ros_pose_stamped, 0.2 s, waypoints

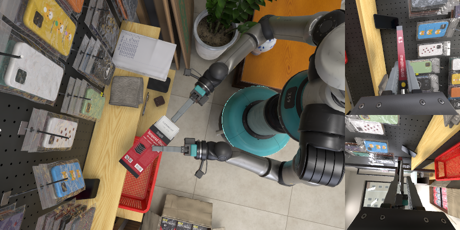R 410 123 135, 50 86 -4, -2 -3 -100, 22. L 452 239 144, 98 17 1, 0 -1 100, 16. Camera 391 213 1002, 3 -12 -99, -98 -22 -1
right_pose: {position: {x: 0.4096, y: 0.1227, z: 0.1346}, orientation: {x: -0.695, y: 0.189, z: -0.179, w: 0.671}}
right_gripper: {position: 0.0219}
left_pose: {position: {x: 0.4517, y: 0.2390, z: 0.1439}, orientation: {x: 0.455, y: 0.538, z: 0.545, w: 0.454}}
left_gripper: {position: 0.0164}

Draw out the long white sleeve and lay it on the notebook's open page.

right_pose: {position: {x: 0.4156, y: 0.1333, z: 0.1371}, orientation: {x: -0.693, y: 0.188, z: -0.179, w: 0.672}}
left_pose: {position: {x: 0.4516, y: 0.2390, z: 0.1369}, orientation: {x: 0.452, y: 0.562, z: 0.521, w: 0.457}}
left_gripper: {position: 0.0002}
